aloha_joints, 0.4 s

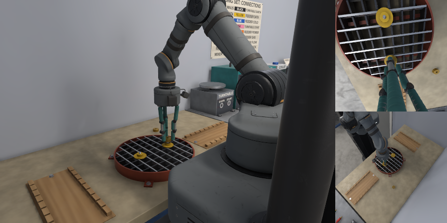R joints 62 -61 36 105 -12 45 -137, 503 -144 76, 0 0 -100, 82 57 0, 28. Torso joints 792. Base. Camera -121 408 440, 71 -63 -30, -67 -75 -1
[1.082, -1.068, 0.626, 1.841, -0.208, 0.787, -2.398, 0.22, 0.792, 0.000, 0.000, 0.000]

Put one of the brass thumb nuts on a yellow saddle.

[1.085, -1.072, 0.637, 1.846, -0.203, 0.765, -2.392, 0.01, 0.792, 0.000, 0.000, 0.000]
